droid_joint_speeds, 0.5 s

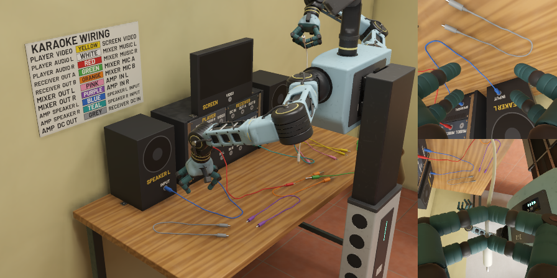R joints 101 71 -65 118 144 -93 -136, 310 -156 524, -22 61 -77, -94 -33 0, 0, tips 19 -5 109, 19 6 110, -19 6 106, -19 -7 106. L joints 84 122 -106 119 94 -56 -127, 291 486 191, 27 -16 -95, 51 86 0, 57, tips 19 36 119, 19 -37 119, -19 -37 119, -19 36 119. Torso joints 814. Base. Camera -695 1530 1015, 61 -68 -41, -75 -66 -1

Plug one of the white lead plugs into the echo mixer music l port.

[0.00, 0.00, 0.00, 0.00, 0.00, 0.00, 0.00, 1.00, 0.000, 0.000, 0.000, 0.000, 0.000, 0.000, 0.000, 0.000, 0.000, 0.000, 0.000, 0.000, 0.00, 0.00, 0.00, 0.00, 0.00, 0.00, 0.00, 0.49, 0.000, 0.000, 0.000, 0.000, 0.000, 0.000, 0.000, 0.000, 0.000, 0.000, 0.000, 0.000, 0.000, 0.002, 0.025, 0.000]
